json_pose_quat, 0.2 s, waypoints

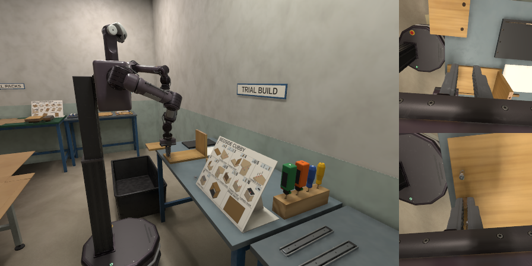R 375 41 38, 0 0 -100, 100 0 0, 6. L 444 293 363, -1 0 -100, 100 0 -1, 22. Base. Camera -2 -1345 556, 40 88 -24, 91 -41 0
{"right": {"position": [0.375, 0.041, 0.038], "rotation": [0.001, -0.709, -0.706, 0.002], "gripper": 0.006}, "left": {"position": [0.444, 0.293, 0.363], "rotation": [0.003, -0.707, -0.707, 0.001], "gripper": 0.022}, "base": [0.000, 0.000, 0.000]}

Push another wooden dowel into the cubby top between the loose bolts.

{"right": {"position": [0.376, 0.041, 0.031], "gripper": 0.000}, "left": {"rotation": [0.004, -0.707, -0.707, 0.001]}}
